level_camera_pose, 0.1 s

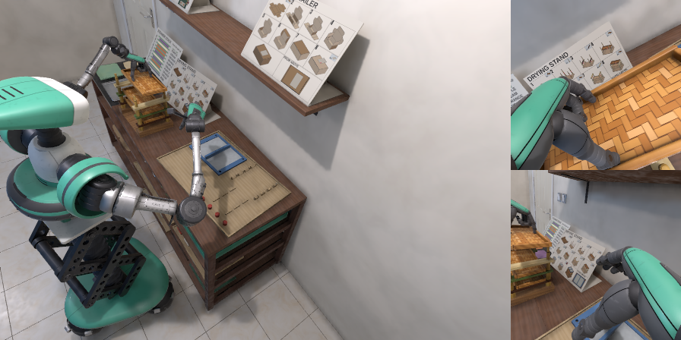R -214 799 1054, -42 77 48, 25 -41 88, 96, tips 15 -12 123, 21 106 124, 4 106 125, -13 107 122, -28 104 102. L -516 854 1441, 13 98 -15, -78 1 -63, 59, tips 18 7 123, 16 -92 126, 6 -43 74, -10 -40 66, -22 -40 59. Base. Camera 1191, 9 72 69, 99 -12 0
R446700514458577548525459588096t500500500i500500500m500500500r500500500l500500500 L371713610513598485422501437059t500500500i500500500m500500500r500500500l500500500 B500500500

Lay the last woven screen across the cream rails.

R447700513457577548525459588096 L371713610513598485422501437084t501516495i499483495m500500499 B512544499
